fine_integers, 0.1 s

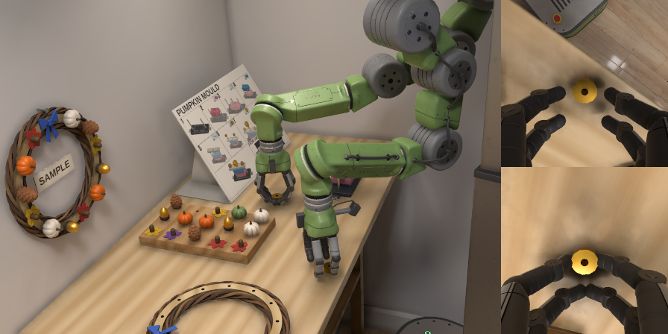R 443 203 17, 0 0 -100, -79 -62 0, 22, tips 18 -18 147, 18 20 146, -18 7 142, -18 -5 142. L 163 389 27, -1 0 -100, -77 64 0, 42, tips 18 29 147, 18 -29 147, -18 -30 147, -18 29 146. Base. Camera -492 1274 818, 62 -65 -44, -75 -65 -9
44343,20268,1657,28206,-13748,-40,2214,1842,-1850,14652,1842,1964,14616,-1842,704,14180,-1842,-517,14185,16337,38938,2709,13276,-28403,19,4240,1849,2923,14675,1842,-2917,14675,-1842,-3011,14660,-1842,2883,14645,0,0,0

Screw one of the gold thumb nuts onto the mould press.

44313,20257,1629,28207,-13746,-47,718,1842,-331,14039,1842,-51,13818,-1842,81,13916,-1842,87,13917,16335,38886,1617,13294,-28431,-4,1976,1849,1688,14677,1842,-1685,14676,-1842,-1830,14656,-1842,1658,14646,-3,5,-1
